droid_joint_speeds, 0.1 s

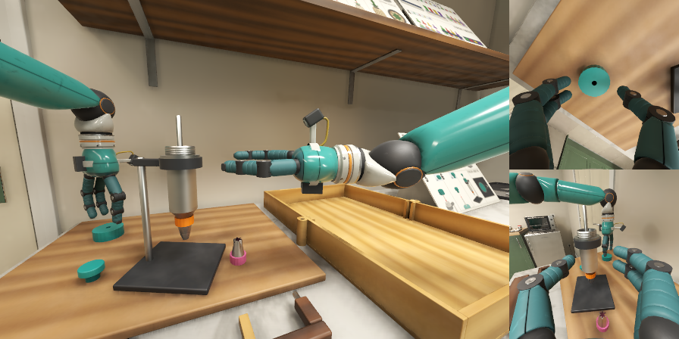R joints 88 70 -98 110 56 32 115, 489 -40 193, 28 96 -1, 96 -28 0, 56, tips 0 -37 146, 12 36 147, -12 36 147. L joints 101 39 -100 38 115 -79 68, 642 249 69, -1 -1 -100, -62 -79 1, 68, tips 0 43 146, 12 -42 147, -12 -41 147. Torso joints 473. Base. Head -10 8. Camera 199 -16 225, 98 -17 -14, -17 -99 0

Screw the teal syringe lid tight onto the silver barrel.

[0.00, 0.00, 0.00, 0.00, 0.00, 0.00, 0.00, 0.55, 0.000, 0.000, 0.000, 0.000, 0.000, 0.000, 0.000, 0.000, 0.000, -0.12, -0.03, 0.02, 0.00, -0.05, 0.11, 0.00, 0.47, 0.000, -0.016, 0.000, 0.000, 0.016, 0.000, 0.000, 0.012, 0.000, 0.000, 0.000, 0.000, 0.00, 0.00, 0.00]
